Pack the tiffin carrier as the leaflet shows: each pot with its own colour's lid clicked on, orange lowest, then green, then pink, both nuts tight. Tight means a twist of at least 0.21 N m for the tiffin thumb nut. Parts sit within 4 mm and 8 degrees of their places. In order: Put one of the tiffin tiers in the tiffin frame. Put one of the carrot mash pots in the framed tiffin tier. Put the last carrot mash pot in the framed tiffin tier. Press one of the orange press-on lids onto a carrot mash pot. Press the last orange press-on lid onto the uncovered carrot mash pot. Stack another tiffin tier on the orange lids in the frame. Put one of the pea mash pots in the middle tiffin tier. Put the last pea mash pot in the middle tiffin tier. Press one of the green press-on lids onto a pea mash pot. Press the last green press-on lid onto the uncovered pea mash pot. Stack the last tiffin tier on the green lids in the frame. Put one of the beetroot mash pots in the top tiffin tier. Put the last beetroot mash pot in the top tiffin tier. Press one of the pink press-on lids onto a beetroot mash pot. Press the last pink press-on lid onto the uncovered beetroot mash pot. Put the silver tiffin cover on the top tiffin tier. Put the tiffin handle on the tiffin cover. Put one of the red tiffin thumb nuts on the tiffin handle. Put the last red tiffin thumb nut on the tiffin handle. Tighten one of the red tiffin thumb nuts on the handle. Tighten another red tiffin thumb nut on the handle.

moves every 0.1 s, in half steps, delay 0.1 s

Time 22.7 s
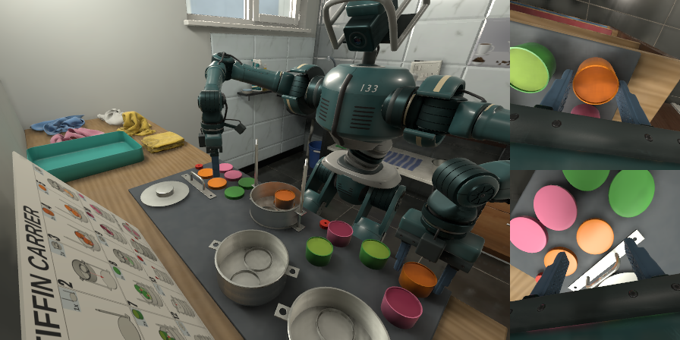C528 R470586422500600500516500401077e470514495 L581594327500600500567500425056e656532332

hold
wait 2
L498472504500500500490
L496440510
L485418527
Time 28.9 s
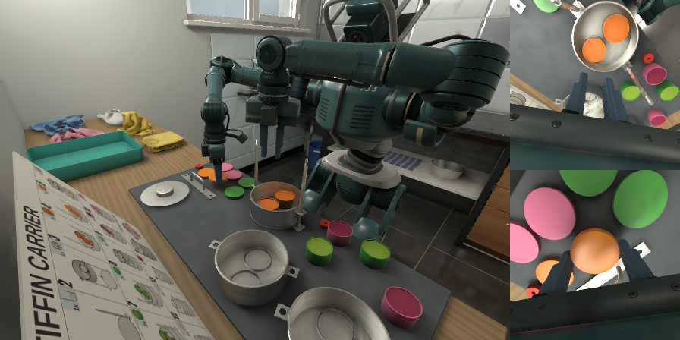C528 R474591422500600500523500403062e470515495 L512550377500600500598500480022e578503343

R602468508500480500500 L519466471500460500500
R608482508500482500500 L523474465500460500500
R612488507500482500500 L526484461500460500500
R612488505500482498500e504478460 L530494455500462500500
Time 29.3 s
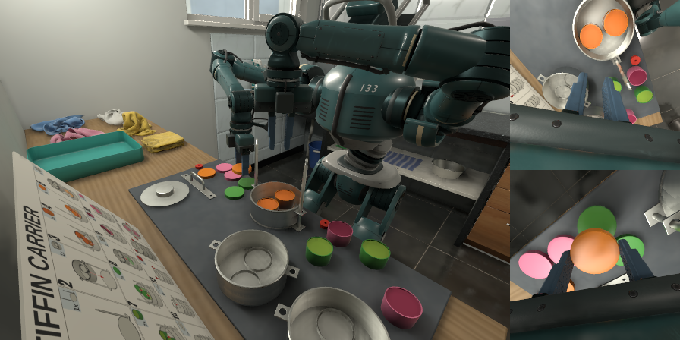C528 R497586424499600500536500407062e471511491 L516544370499600501600501509022e585500341

R612486499500480498500e508472444 L536506446500460500500
R608484486500480498500e513472423 L540514440500460500500
R588482456500478498500e520476405 L543522434500460500500
R567480425500476498500 L545528430500460498500
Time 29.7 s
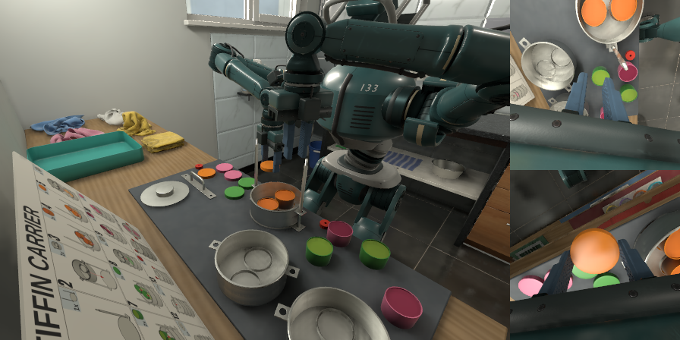C528 R518582420500600500550500413062e474505476 L524546358499600501593501538022e596501335

R538480402500478498500 L541534430500460498500
R514482393500480500500 L535538437500462500500
R500484392500482500500 L524538447500462500500e535514487
R498490402498484500500 L514542457498460500500e522510491
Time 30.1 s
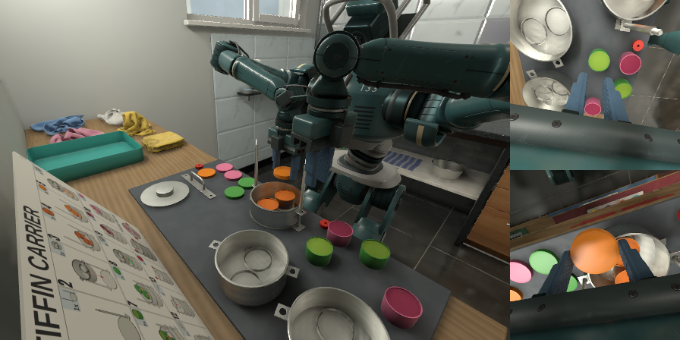C528 R523578398500600501562501422062e479505456 L532554345499600501578500562022e605505330

R497510438498488500500 L505544466498460500500
R499528478498494500500 L497552476500462500500
R498524498 L493562482500460500500
L494570488500460500500
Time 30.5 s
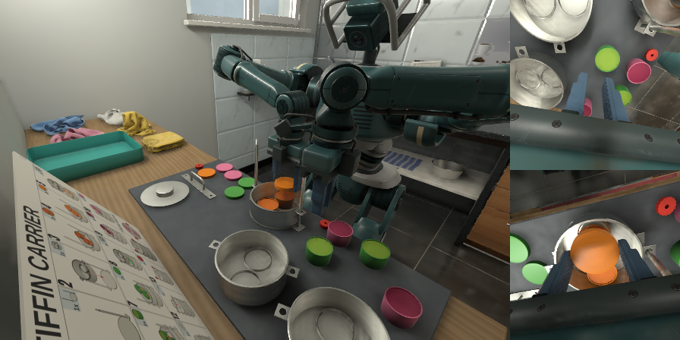C528 R523582390500600500567500426062e481508450 L531565339499600500556500583022e606509328

L498568492500466500500
R500500500 L500560496500476500500
L500536500500486500500
hold
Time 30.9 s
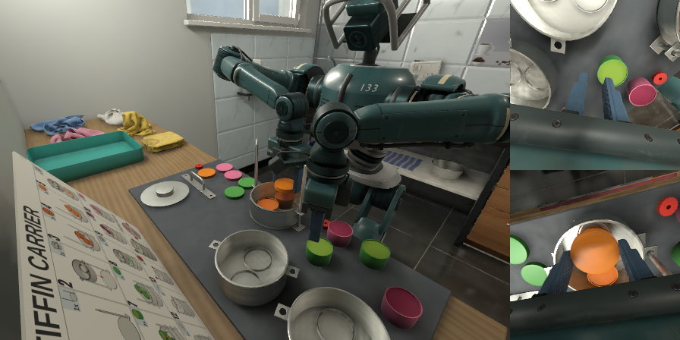C528 R523582390500600500567500425062e481508450 L531577338499600501540500592022e605514327

L500500500
hold
R500502500
R500510498
R500518498502500500500
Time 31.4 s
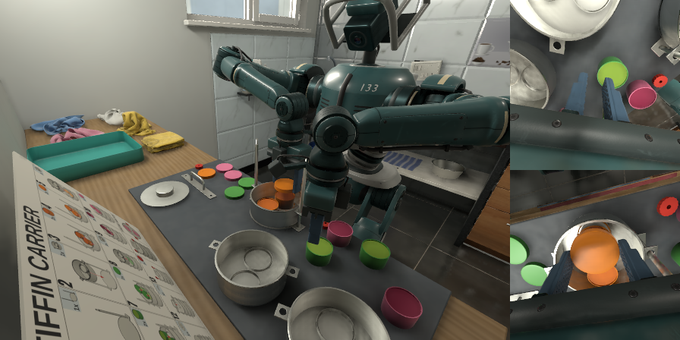C528 R523582390500600500567500425062e481509450 L531577338499600501540500592022e605514327

R498526498
R500530500
R500526502
R500522500
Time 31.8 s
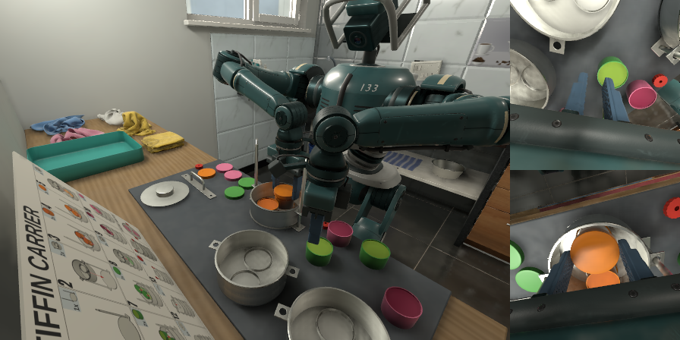C528 R523588390500600501567501426062e481512449 L531577338499600501540500592022e605514327

R500522500
R500520500
R500514500
R500514500
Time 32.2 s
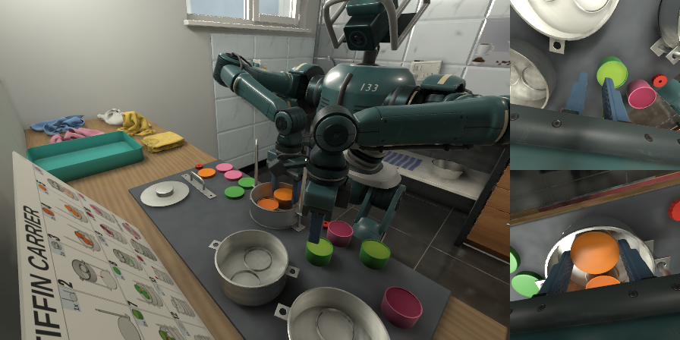C528 R523590390500600501567501425062e481513448 L531577338499600500540500592022e605514327

hold
hold
R500508500500500500514e502498498
R500504500500500500509e502494500
R500500500
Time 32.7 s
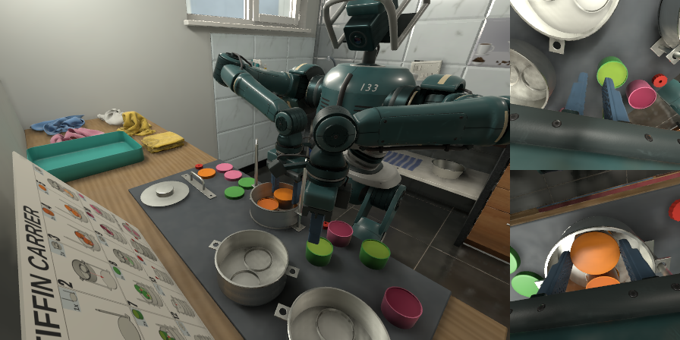C528 R523591390500600501567501425071e481512448 L531577338499600501540500592022e605514327

R500490500
R500470502
R500450508500504500506
R502454542500512500500
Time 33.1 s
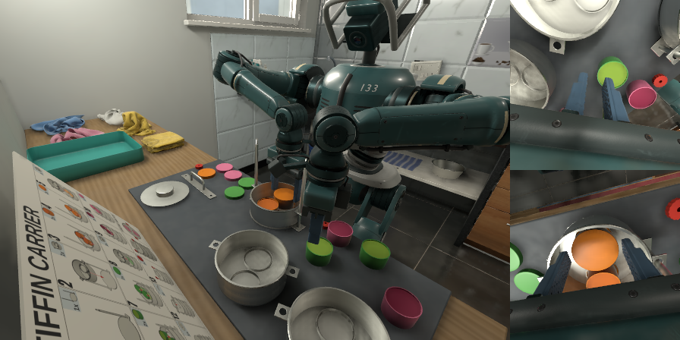C528 R523585391500600501566501425075e481509450 L531577338499600501540500592022e605514327

R503472578500518500500
R492486600500522500500
R478494601502522500500e472482591
R456498592502524500500e472492601
